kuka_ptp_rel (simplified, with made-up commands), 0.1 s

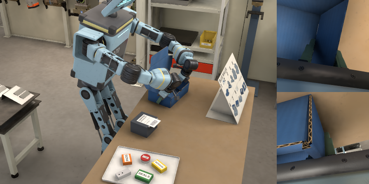R joints 95 25 -105 78 -69 82 60, 431 -128 23, -46 10 -88, -21 -98 0, 9. L joints 84 10 -83 57 88 -104 -144, 476 101 31, -46 9 -89, 20 98 -1, 37. Torso joints 488. Base. Camera 961 -1820 1148, -32 80 -51, 93 37 0

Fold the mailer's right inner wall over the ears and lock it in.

R: PTP_REL {A1 -0.02, A2 -0.01, A3 0.01, A4 -0.08, A5 0.01, A6 0.02, A7 -0.07}
R: GRIP(0.0)
L: PTP_REL {A1 0.03, A2 0.00, A3 -0.05, A4 -0.29, A5 -0.11, A6 -0.06, A7 -0.25}
L: GRIP(17.2)
